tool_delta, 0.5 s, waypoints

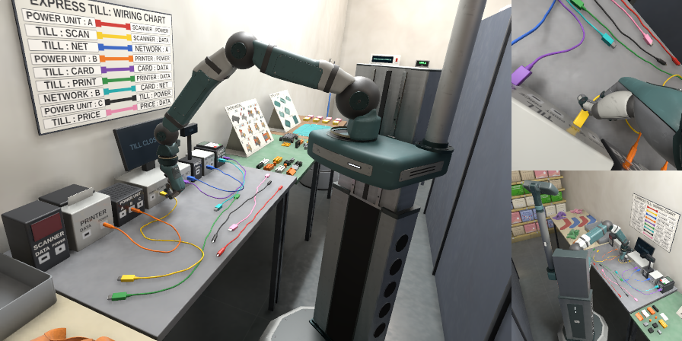R -295 498 1013, -53 80 27, 72 60 -36, 0, tips 54 53 113, 21 50 122, 5 37 70. Base. Camera 1343, 2 36 93, 100 -5 0

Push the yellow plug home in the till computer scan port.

R500490507501500500500t500500500i497477484m500500500 B500500500
